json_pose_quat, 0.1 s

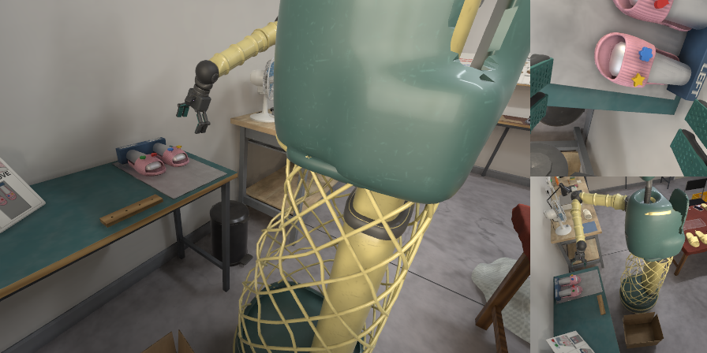R 659 -49 982, 37 11 -92, 93 -4 37, 112. Base. Camera -172 645 1289, 47 -75 -46, -83 -56 7
{"arm": {"position": [0.659, -0.049, 0.982], "rotation": [0.094, 0.700, 0.686, 0.174], "gripper": 0.112}, "base": [0.000, 0.000, 0.000]}

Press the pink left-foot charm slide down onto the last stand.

{"done": true}
